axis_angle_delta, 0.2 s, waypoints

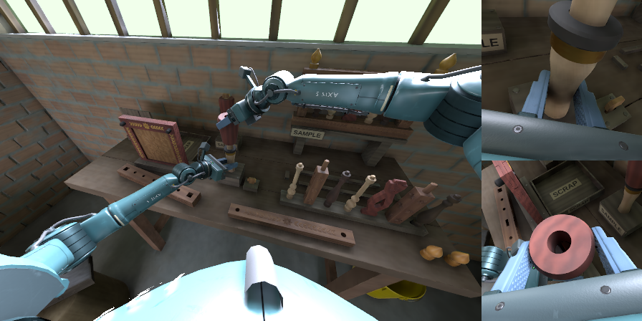R 591 94 278, 39 66 -64, 86 -51 -1, 71. L 594 90 85, 69 -64 -34, -68 -73 0, 29. Base. Camera 111 7 537, 74 7 -67, 9 -100 0

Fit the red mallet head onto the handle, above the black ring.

right position: 0.0 0.0 -1.9; rotation: -0.14 0.13 -0.98 10.4; gripper: 6.2
left position: 0.1 0.1 0.0; rotation: 0.57 -0.26 0.78 0.5; gripper: 0.0
base: 0.0 0.0 0.0
